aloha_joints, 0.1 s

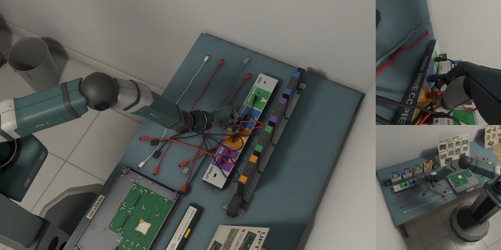R joints 52 76 76 -34 -46, 497 -578 57, -3 -66 -75, 94 -27 21, 0, tips 9 39 123, 21 58 127, 7 45 62. Torso joints 769. Base. Camera -152 -756 1431, 39 23 -89, 37 -93 -7
[0.905, 1.332, 1.331, -0.600, -0.799, 0.00, 0.009, 0.039, 0.123, 0.021, 0.058, 0.127, 0.007, 0.045, 0.062, 0.769, 0.000, 0.000, 0.000]

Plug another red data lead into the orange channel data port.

[0.905, 1.339, 1.325, -0.593, -0.799, 0.00, 0.017, 0.054, 0.118, 0.020, 0.037, 0.119, 0.007, 0.045, 0.062, 0.768, 0.000, 0.000, 0.000]
